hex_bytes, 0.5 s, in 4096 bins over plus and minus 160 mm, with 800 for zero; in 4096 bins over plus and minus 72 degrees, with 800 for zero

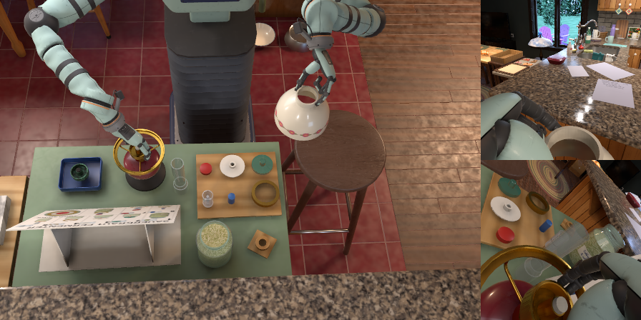R -253 1261 674, -1 100 0, 83 1 -56, 66, tips 13 0 105, 17 79 105, 4 78 105. L 213 966 677, -48 70 -53, -75 0 67, 33, tips 12 -7 104, 12 -69 105, 5 -38 52. Base. Camera 1432, 4 89 45, 100 -4 0

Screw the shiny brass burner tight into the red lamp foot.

7F58157F97FF7F01D544F7FF8338008007C28008007C28008017FD804800800800C667ED7FE80B800800800800800800800800800
